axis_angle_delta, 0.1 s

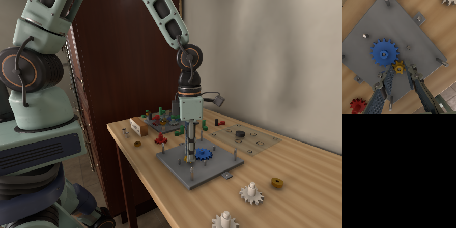R 372 -213 42, 1 0 -100, -54 -84 -1, 29. Base. Camera 61 -583 332, 52 79 -32, 82 -56 -4

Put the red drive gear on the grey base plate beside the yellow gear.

position: 0.0 0.0 0.4; rotation: 0.00 -0.05 1.00 0.2
base: 0.0 0.0 0.0
